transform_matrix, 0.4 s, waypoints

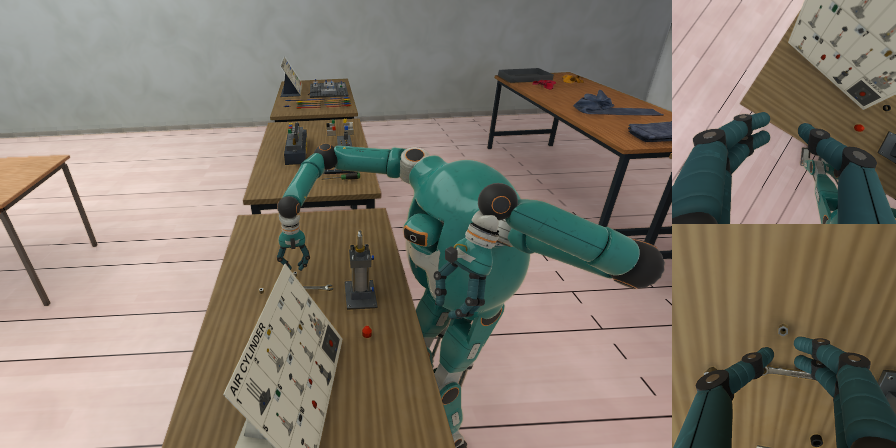R 498 -225 57, 0 -1 -100, -98 19 0, 21, tips 0 -20 145, 12 19 146, -12 19 146. L 332 422 336, 42 8 -91, 16 -99 -2, 30, tips 0 24 146, 12 -23 147, -12 -23 147. Base. Camera 778 973 940, -30 -81 -51, -93 36 -3
right matrix: -0.187 -0.982 -0.002 0.498 -0.982 0.187 -0.012 -0.225 0.012 0.000 -1.000 0.057; gripper: 0.021; thumb: 0.000 -0.020 0.145; index: 0.012 0.019 0.146; middle: -0.012 0.019 0.146
left matrix: 0.894 0.163 0.416 0.332 0.141 -0.986 0.083 0.422 0.424 -0.015 -0.905 0.336; gripper: 0.030; thumb: 0.000 0.024 0.146; index: 0.012 -0.023 0.147; middle: -0.012 -0.023 0.147
base: 0.000 0.000 0.000

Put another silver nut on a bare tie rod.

right matrix: 0.240 -0.971 0.004 0.498 -0.971 -0.240 -0.012 -0.235 0.012 -0.001 -1.000 0.040
left matrix: 0.894 0.163 0.418 0.332 0.141 -0.986 0.084 0.422 0.426 -0.016 -0.905 0.336; thumb: 0.000 0.025 0.146
